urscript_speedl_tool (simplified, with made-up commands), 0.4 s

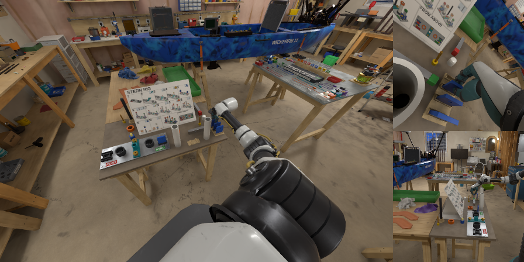R 128 622 681, 1 100 0, -36 0 93, 3, tips 15 37 124, 23 55 125, 7 55 125, -10 40 61, -21 40 56. Base. Head -41 47. Camera 1546, 0 73 68, 100 0 0

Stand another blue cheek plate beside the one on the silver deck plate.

speedl(in_tool([0.001, 0.002, -0.012, 0.00, 0.00, 0.00]), a=5)
rq_move(254)
set_thumb([0.000, 0.000, 0.000])
set_index([0.000, 0.000, 0.000])
set_middle([0.000, 0.000, 0.000])
set_ring([0.000, 0.002, -0.011])
set_little([-0.001, 0.000, -0.007])
set_base([0.000, 0.000, 0.000])
set_head([0.00, 0.00])
